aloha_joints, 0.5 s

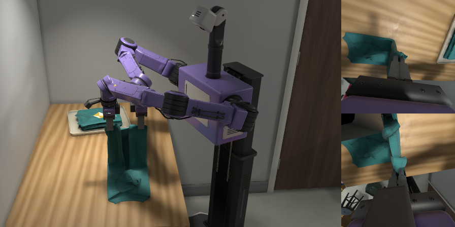R joints 119 41 74 128 -38 -101 135, 348 -103 222, -2 -6 -100, -36 -93 7, 7. L joints 108 -8 77 65 -33 -94 -105, 476 -150 221, -5 -13 -99, -36 -92 14, 4. Torso joints 731. Base. Camera 989 1291 1069, -44 -77 -46, -88 48 3
[1.891, -0.134, 1.343, 1.127, -0.582, -1.641, -1.832, 0.05, 2.085, 0.715, 1.300, 2.234, -0.657, -1.769, 2.348, 0.08, 0.731, 0.000, 0.000, 0.000]

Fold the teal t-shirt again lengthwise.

[1.886, -0.179, 1.348, 1.081, -0.571, -1.656, -1.849, 0.02, 2.103, 0.747, 1.285, 2.255, -0.648, -1.773, 2.361, 0.04, 0.731, 0.000, 0.000, 0.003]
